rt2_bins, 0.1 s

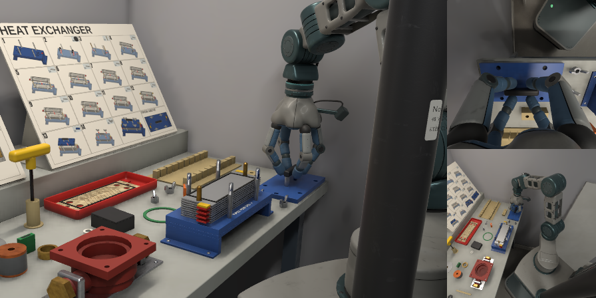R 523 -152 46, 0 -1 -100, 19 98 0, 32, tips 0 -25 157, 25 0 157, 0 26 157, -26 0 157. Base. Camera -356 491 369, 85 -45 -26, -46 -89 5

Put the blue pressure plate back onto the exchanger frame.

0 128 128 128 128 128 128 217 128 128 128 128 128 128 128 128 128 128 128 128 128 128 128
